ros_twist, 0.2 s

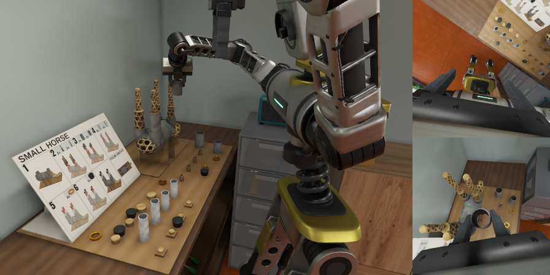R 387 -476 385, 5 -61 -79, -100 -8 0, 40. L 274 56 582, 0 0 -100, 0 -100 0, 110. Base. Camera 333 674 648, -6 -92 -40, -100 5 3

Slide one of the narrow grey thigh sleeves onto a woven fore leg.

right_twist: {linear: {x: 0.019, y: -0.209, z: 0.107}, angular: {x: 0.00, y: 0.01, z: -0.26}}
right_gripper: {position: 0.037}
left_twist: {linear: {x: 0.000, y: 0.000, z: 0.000}, angular: {x: 0.00, y: 0.00, z: 0.00}}
left_gripper: {position: 0.110}
cmd_vel: {linear: {x: 0.000, y: 0.000}, angular: {z: 0.00}}
